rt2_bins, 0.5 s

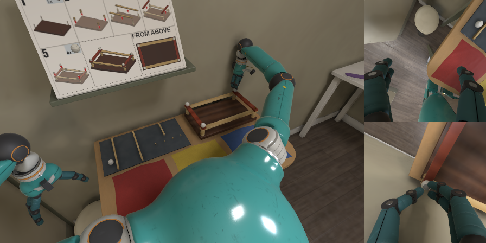R 530 -608 118, 3 -2 -100, -33 95 -3, 7, tips 0 -12 143, 12 13 147, -12 12 147. L 332 330 184, 1 -1 -100, 34 -94 1, 126, tips 0 75 145, 12 -74 147, -12 -74 147. Base. Camera -74 147 719, 61 -38 -69, -55 -84 -3

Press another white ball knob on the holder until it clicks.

0 128 128 128 128 128 128 197 128 126 129 128 129 127 128 130 127 128 128 128 128 128 128 0 128 128 128 128 128 128 128 128 128 128 128 128
